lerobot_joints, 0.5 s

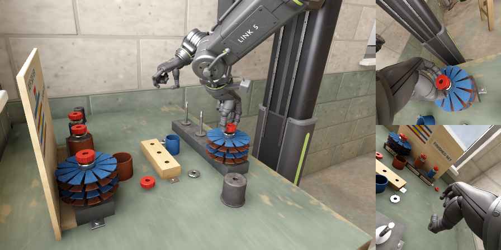R joints -23 23 -27 129 -22 -61 44, 351 -143 152, 18 0 -98, 98 -3 18, 26, tips 13 13 90, 13 66 91, 5 37 62, -8 34 55, -18 33 50. L joints 75 40 -125 104 110 -52 -105, 293 149 123, 0 1 -100, 88 47 0, 36, tips 12 -15 104, 21 -63 106, 6 -63 105, -8 -36 48, -18 -35 43. Torso joints 933. Base. Camera 657 595 358, -44 -81 -39, -89 46 4
{"right_j1.pos": -22.9, "right_j2.pos": 23.5, "right_j3.pos": -27.5, "right_j4.pos": 129.1, "right_j5.pos": -22.2, "right_j6.pos": -60.6, "right_j7.pos": 43.6, "right_grip.pos": 32, "right_thumb_x.pos": 13.2, "right_thumb_y.pos": 12.8, "right_thumb_z.pos": 90.1, "right_index_x.pos": 13.4, "right_index_y.pos": 66.1, "right_index_z.pos": 91.3, "right_middle_x.pos": 5.3, "right_middle_y.pos": 36.5, "right_middle_z.pos": 62.0, "right_ring_x.pos": -8.4, "right_ring_y.pos": 33.6, "right_ring_z.pos": 55.1, "right_little_x.pos": -18.1, "right_little_y.pos": 33.0, "right_little_z.pos": 50.0, "left_j1.pos": 75.3, "left_j2.pos": 39.8, "left_j3.pos": -125.2, "left_j4.pos": 103.7, "left_j5.pos": 110.4, "left_j6.pos": -51.9, "left_j7.pos": -105.3, "left_grip.pos": 44, "left_thumb_x.pos": 11.9, "left_thumb_y.pos": -15.1, "left_thumb_z.pos": 104.2, "left_index_x.pos": 20.9, "left_index_y.pos": -63.5, "left_index_z.pos": 105.6, "left_middle_x.pos": 5.8, "left_middle_y.pos": -63.2, "left_middle_z.pos": 105.1, "left_ring_x.pos": -8.2, "left_ring_y.pos": -35.6, "left_ring_z.pos": 47.5, "left_little_x.pos": -18.4, "left_little_y.pos": -34.8, "left_little_z.pos": 43.1, "t1.pos": 932.6, "forward.pos": 0.0, "left.pos": 0.0, "turn_left.pos": 0.0}

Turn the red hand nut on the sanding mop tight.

{"right_j1.pos": -22.8, "right_j2.pos": 23.4, "right_j3.pos": -27.5, "right_j4.pos": 129.0, "right_j5.pos": -22.3, "right_j6.pos": -60.6, "right_j7.pos": 43.6, "right_grip.pos": 32, "right_thumb_x.pos": 13.1, "right_thumb_y.pos": 12.8, "right_thumb_z.pos": 90.1, "right_index_x.pos": 13.4, "right_index_y.pos": 66.1, "right_index_z.pos": 91.2, "right_middle_x.pos": 5.3, "right_middle_y.pos": 36.6, "right_middle_z.pos": 62.1, "right_ring_x.pos": -8.5, "right_ring_y.pos": 33.7, "right_ring_z.pos": 55.2, "right_little_x.pos": -17.6, "right_little_y.pos": 33.2, "right_little_z.pos": 49.5, "left_j1.pos": 61.1, "left_j2.pos": 60.1, "left_j3.pos": -115.4, "left_j4.pos": 118.1, "left_j5.pos": 66.2, "left_j6.pos": -21.6, "left_j7.pos": -27.3, "left_grip.pos": 45, "left_thumb_x.pos": 12.1, "left_thumb_y.pos": -14.8, "left_thumb_z.pos": 104.2, "left_index_x.pos": 20.2, "left_index_y.pos": -64.2, "left_index_z.pos": 105.6, "left_middle_x.pos": 5.8, "left_middle_y.pos": -63.2, "left_middle_z.pos": 105.0, "left_ring_x.pos": -8.2, "left_ring_y.pos": -33.7, "left_ring_z.pos": 54.0, "left_little_x.pos": -18.3, "left_little_y.pos": -33.6, "left_little_z.pos": 48.8, "t1.pos": 932.9, "forward.pos": 0.0, "left.pos": 0.1, "turn_left.pos": 0.0}
